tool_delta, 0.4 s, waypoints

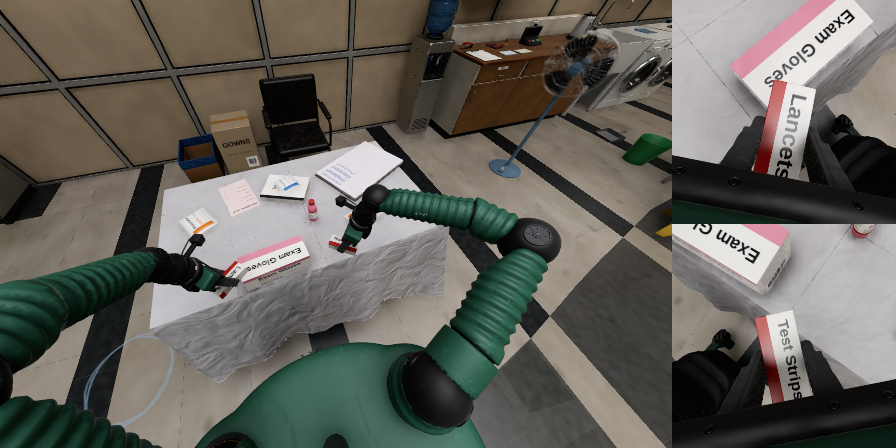R 27 653 426, -29 95 10, 35 0 94, 40. L -336 653 298, 17 93 31, 87 0 -49, 45. Base. Camera 848, 0 79 62, 100 0 0

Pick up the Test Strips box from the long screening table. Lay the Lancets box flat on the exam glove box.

R500501500509498472491 L560503530491499524493 B500500500
